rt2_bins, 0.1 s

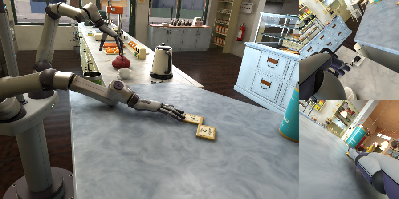R 872 -276 957, 46 -4 -89, 88 -10 46, 28, tips 61 114 82, 33 157 108, 5 160 120, -21 153 114. L 491 220 1149, 0 0 -100, -99 -17 0, 106, tips 17 12 136, 28 -115 137, 5 -116 138, -18 -116 134. Camera 903 -1116 1473, -10 90 -43, 99 14 6

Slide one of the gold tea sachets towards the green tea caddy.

0 125 123 129 129 130 126 194 128 128 128 128 128 128 128 128 128 128 128 128 128 128 128 128 128 128 0 128 128 128 128 128 128 128 128 128 128 128 128
